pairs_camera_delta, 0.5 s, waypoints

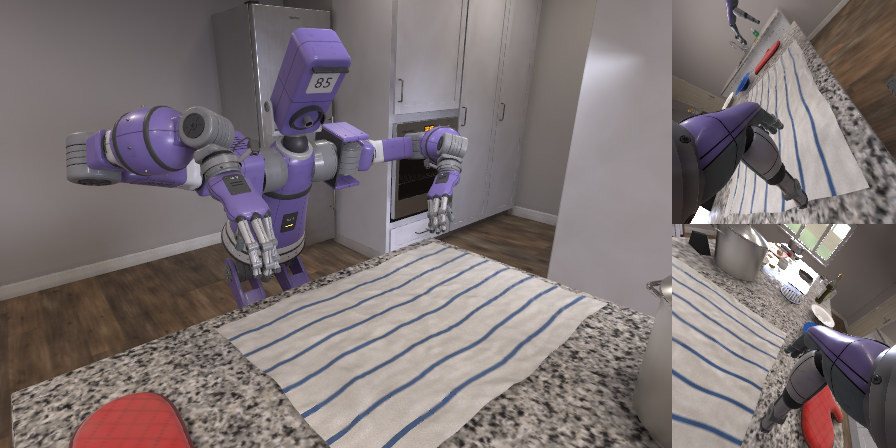R -135 52 672, 2 94 34, 62 26 -74, 96, tips 15 -12 123, 21 106 124, 4 106 125, -13 107 122. L 290 -2 1095, 20 97 16, 60 -25 76, 96, tips 15 12 123, 21 -106 124, 4 -106 125, -13 -107 122. Camera 476, -2 -94 -34

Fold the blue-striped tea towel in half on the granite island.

R: position x=+0 y=+0 z=+0 | L: position x=-17 y=-13 z=+42 rotation rx=+8.3 ry=-5.7 rz=+6.8
